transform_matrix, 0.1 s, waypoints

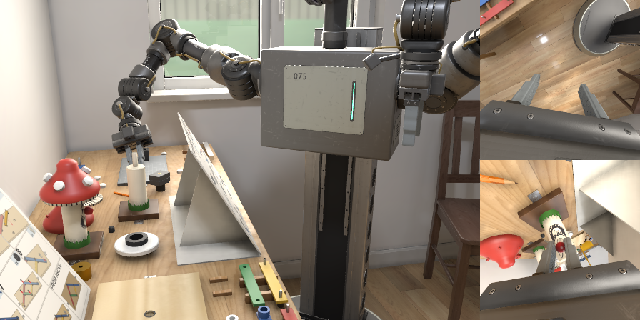R 274 -505 121, 54 55 -64, -52 82 26, 18. L 380 240 314, 0 0 -100, -100 3 0, 72. Camera 1247 305 518, -86 -42 -30, -44 90 -1
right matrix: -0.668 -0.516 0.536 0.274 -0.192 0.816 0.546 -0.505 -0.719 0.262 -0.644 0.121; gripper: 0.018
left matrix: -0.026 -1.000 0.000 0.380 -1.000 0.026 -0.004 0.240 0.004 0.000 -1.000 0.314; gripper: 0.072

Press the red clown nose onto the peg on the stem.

right matrix: -0.673 -0.515 0.531 0.274 -0.195 0.816 0.545 -0.505 -0.714 0.263 -0.649 0.111; gripper: 0.000
left matrix: -0.012 -1.000 0.000 0.380 -1.000 0.012 -0.004 0.240 0.004 0.000 -1.000 0.314
